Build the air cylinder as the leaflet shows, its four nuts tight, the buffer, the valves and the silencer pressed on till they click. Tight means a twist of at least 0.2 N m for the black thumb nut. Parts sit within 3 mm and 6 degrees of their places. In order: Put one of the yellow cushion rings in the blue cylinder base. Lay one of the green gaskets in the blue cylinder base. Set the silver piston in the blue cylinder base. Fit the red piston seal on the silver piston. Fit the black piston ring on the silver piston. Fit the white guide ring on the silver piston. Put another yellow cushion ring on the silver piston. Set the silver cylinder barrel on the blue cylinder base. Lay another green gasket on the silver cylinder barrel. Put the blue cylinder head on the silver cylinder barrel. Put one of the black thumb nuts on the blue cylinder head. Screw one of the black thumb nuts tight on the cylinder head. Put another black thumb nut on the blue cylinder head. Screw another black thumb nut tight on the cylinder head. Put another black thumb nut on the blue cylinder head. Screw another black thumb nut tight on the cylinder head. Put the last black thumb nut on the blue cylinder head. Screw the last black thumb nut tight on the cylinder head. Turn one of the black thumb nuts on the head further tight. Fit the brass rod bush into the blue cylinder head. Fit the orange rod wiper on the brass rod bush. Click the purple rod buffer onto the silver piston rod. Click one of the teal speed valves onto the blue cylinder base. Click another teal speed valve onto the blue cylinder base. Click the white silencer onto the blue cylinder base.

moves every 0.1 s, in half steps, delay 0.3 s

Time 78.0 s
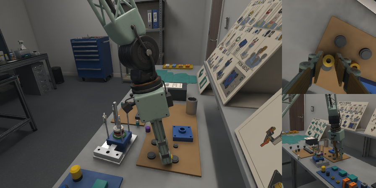C524 R513601351520598493495508600031e437416346

R494472501
R492466501
R494472501
R496486500
hold
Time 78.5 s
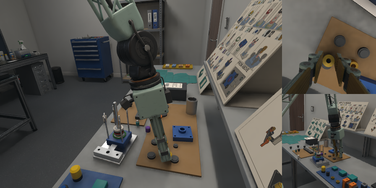C524 R512597351521598493495508600031e435414346

hold
R498480501502504504500
R492460506503508507500
R471436519503512512500
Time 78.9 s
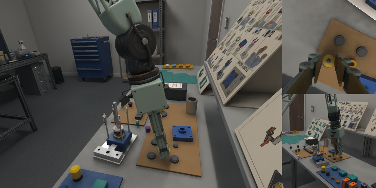C524 R511594351520598493495508600031e433411345

R451426533505516515500
R436420542506518519500
R430422545507518521500
R427426546508518523500
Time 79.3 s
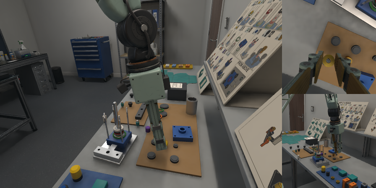C524 R508585353515599494501506600031e428407345

R425424547508518523500
R427424546508518523500
R428426545508518523500
R430428545507518521500
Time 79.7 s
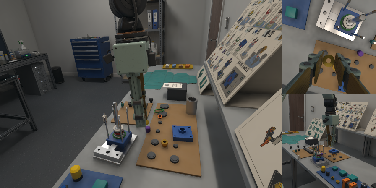C524 R493569362504600497514503599031e415397347

R435438540507518521500
R447464533507516521500
R462492524506514519500
R480516514507512515500
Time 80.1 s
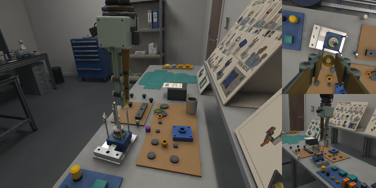C524 R478553372492600501526501596031e403389348

R490524507505508511500
R498520501
R500508500
hold
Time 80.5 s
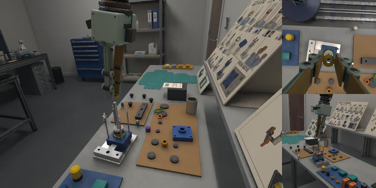C524 R471552376482598506535501594031e402389348

hold
R500512500500502500500
R498522501
R500528500
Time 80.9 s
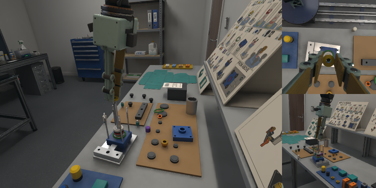C524 R471554376481598507536501593031e404390348

R498522501
R500512500
R500504500
hold
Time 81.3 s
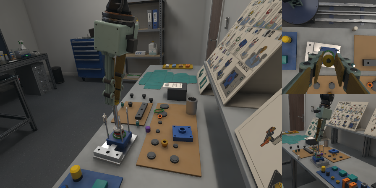C524 R471557376480598507537501593031e406392348

hold
R500514500
R500530500
R500550500
R500562500
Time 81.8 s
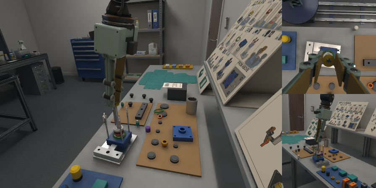C524 R471559376481598507537500593031e407392348

R500570500
R500570500
R500562500
R500552500
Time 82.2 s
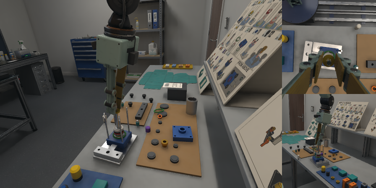C524 R471568376480598507537501593031e413396350

R500534500
R500522500
R500510500
hold
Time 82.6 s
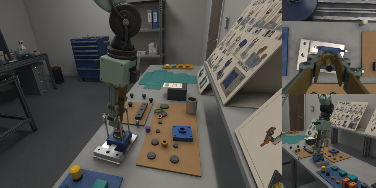C524 R471580376480598507537501593031e421403352

hold
R500502500500500500514
R500502500500500500509
hold
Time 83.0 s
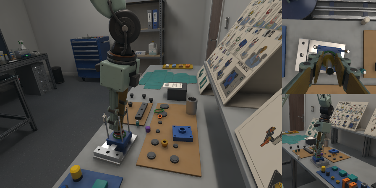C524 R471584376481598507537500593031e423404353

hold
hold
hold
hold
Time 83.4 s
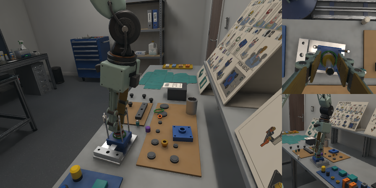C524 R471585376481598507537500593040e423404353

hold
R500480500
R500456500
R500422500
R500400500
R500386500
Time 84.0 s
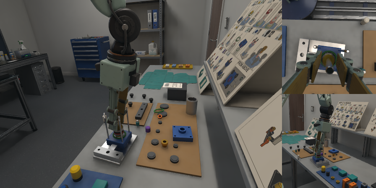C524 R471582376481598507537500593040e422403352

R500388500
R509410505497498499500
R521434512498498496500
R545474526497496493500
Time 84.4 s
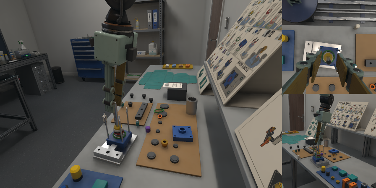C524 R471561376482598507537500593040e410394349

R568502539496496491526
R586524554495496489500
R596530558494496487500
R599532559495496485500
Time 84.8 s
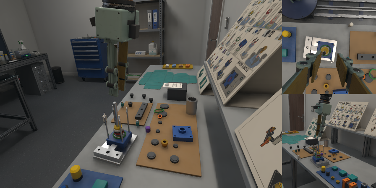C524 R477550379487599505535500594040e402389349

R599532559496498482500
R599532559498498481500
R600532560498496481500
R601534560498496481500
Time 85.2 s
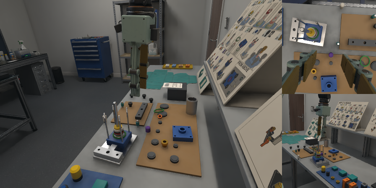C524 R496556391493600501533501594066e413397358

R600532560497496479500
R601530558497496479500
R599532559497496479500
R599532559497496479500
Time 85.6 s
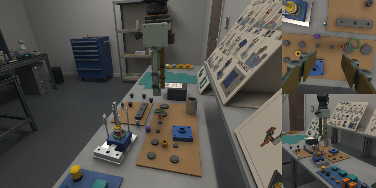C524 R517562404503600498531501595066e423408367

R599532559497496479500
R593530557496496482500
R584528550497496484500
R563522537500498485500
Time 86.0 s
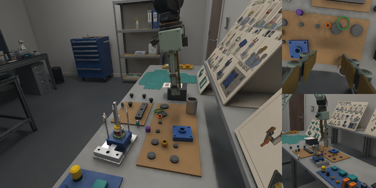C524 R537568415513599495528501596066e433421376

R540512521501498487500
R518504511
hold
hold
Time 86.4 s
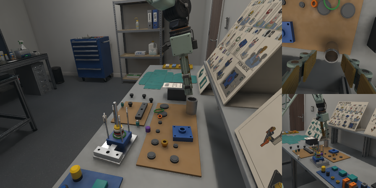C524 R551573424519598493527502596066e441434384

hold
R506516499
R510534498
R516556497
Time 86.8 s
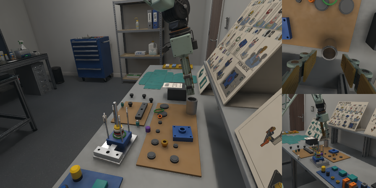C524 R553573425523597494526500597066e441435385

R516564497
R514554498
R507536497
R504512498
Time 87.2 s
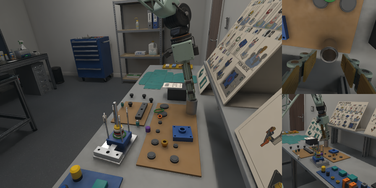C524 R555581425523597494526500597066e444439385

hold
hold
hold
hold
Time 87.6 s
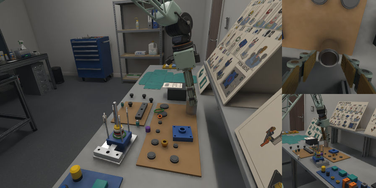C524 R557587425523597494526500597066e447444386

R499500498500500500475
hold
R500500500
hold
hold
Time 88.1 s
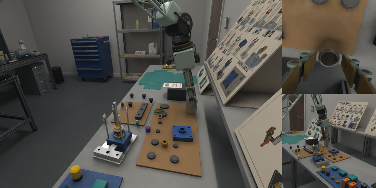C524 R557588425523597494526500597066e447444386

hold
R500498500
R500486500
R500472500
R500464500
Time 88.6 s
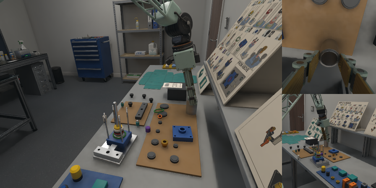C524 R557588425523597494526500597051e447444386

R500470500
R500482500
hold
hold
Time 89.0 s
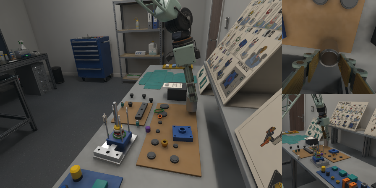C524 R557582425523597494526500597051e445441385

hold
R497482499
R490464493500502500500
R468448482
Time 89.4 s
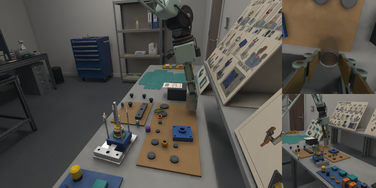C524 R557581425523597494526500597051e445440385

R445446470500502500500
R425448459500502500500
R415450453499504503500
R411454448
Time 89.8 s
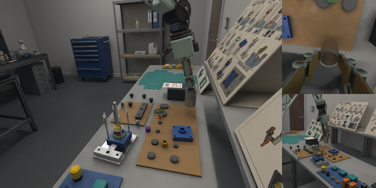C524 R553574422524597494527500596051e442435383

R410454446498504505500
R411456448498504505500
R411456448496504506500
R412454450496504506500
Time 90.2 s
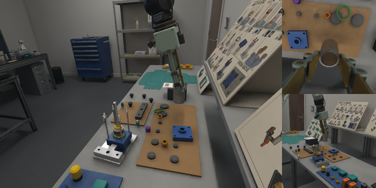C524 R535564412526596494528498596051e428416376

R411454448
R411454448498504505500
R409454449498504505500
R410454451498504505500
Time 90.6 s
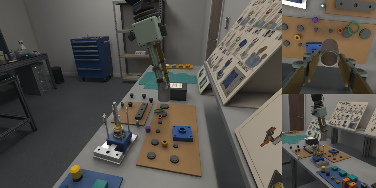C524 R517555402525596493530498595051e414401369

R412456450498504505500
R412456450498504505500
R412456450498504505500
R414456451498504505500
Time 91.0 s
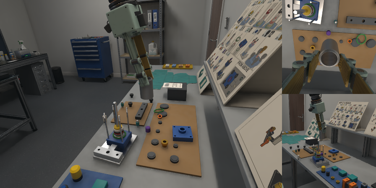C524 R498546391525596493532498595051e397389360

R422462454498504505500
R437484463498504505500
R454506475
R476522487497502503500
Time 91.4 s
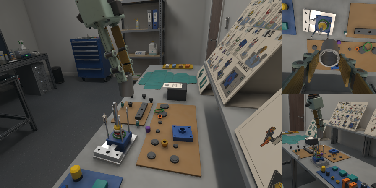C524 R480537381525597493534498594051e380379351

R490524493497502503500
R499518498
hold
hold
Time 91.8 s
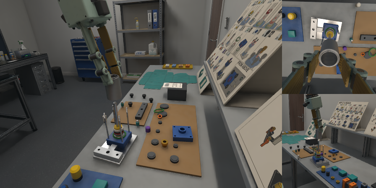C524 R472538376524597492536499593051e372376348

hold
R500514500
R500532500500502500500
R502556499
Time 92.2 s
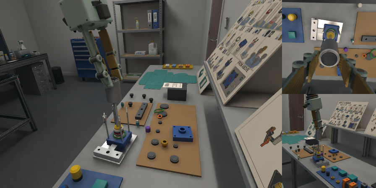C524 R472540376523597491536500593051e374376349

R500568500
R500574500
R498572501
R498570501
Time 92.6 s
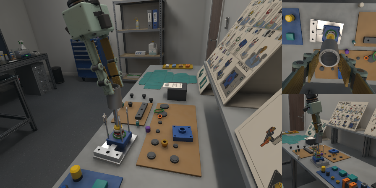C524 R472548376522597491537500593051e379378351

R500566500
R498554501
R498538501
R500524500
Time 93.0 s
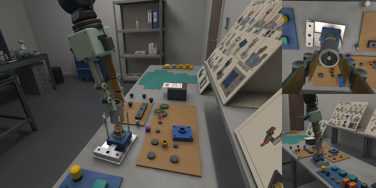C524 R472564376522597491537500593051e390384356

R499518498
R500512500
hold
R500498500
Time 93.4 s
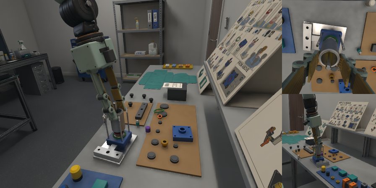C524 R472571376523597491537500593051e397388359

hold
hold
hold
R500514500
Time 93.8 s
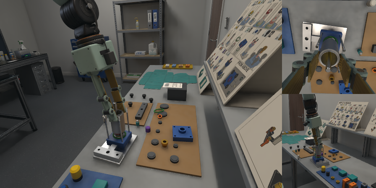C524 R472572376522597491537500593051e398389359

R500530500
R500534500
R498524501
R498512501
hold
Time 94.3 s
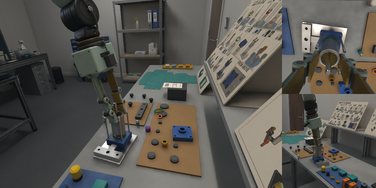C524 R472575376522597491537500593051e400390360

hold
hold
R502502499500500500514
R502502499500500500508
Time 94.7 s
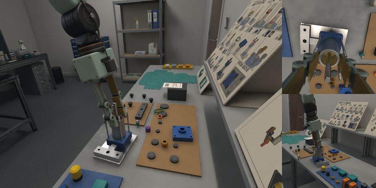C524 R472579376523597491537500593051e402392361

hold
hold
hold
hold
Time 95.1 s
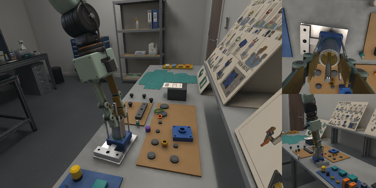C524 R472579376522597491537500593057e403392361

hold
R500482500
R500460500
R497426499
R500406500
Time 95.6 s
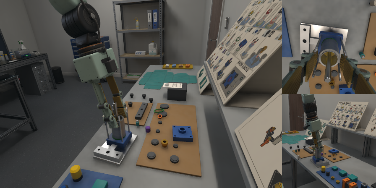C524 R472579376522597491537500593059e403392361

R500392500500504500500
R502394504500508500500
R508414512501518502500
R517442523503528501509
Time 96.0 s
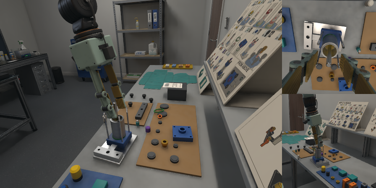C524 R472565376523597491537500593059e392385357

R534484542502534499500
R543514557502536499500
R554542570502536499500
R556556576502536499500
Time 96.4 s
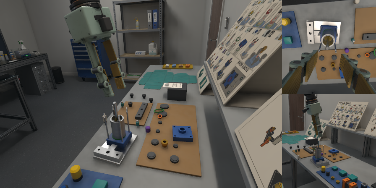C524 R473547378522597490548498588059e381379352

R557560577503534497500
R557562577503534497500
R556560576505534496500
R557562577505532496500
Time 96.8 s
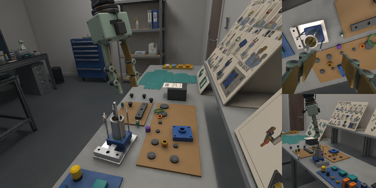C524 R482552389519597486567498575068e394388364

R557560577504532494500
R559560577504532494500
R557562577506532495500
R556560576506532495500
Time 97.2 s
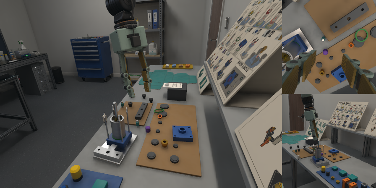C524 R495566407515597482585497553068e409402378

R553556568504530494500
R548550562504526494500
R534538546504520494500
R521524528505512496500
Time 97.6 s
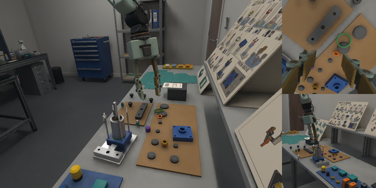C524 R505576421512597480594496533068e422418391

R510510513
hold
hold
hold
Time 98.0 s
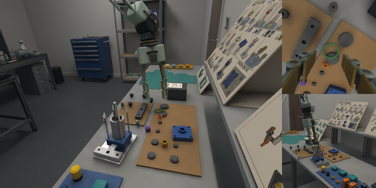C524 R513586433509597479599494515068e429430399

hold
hold
R503516497
R503534492
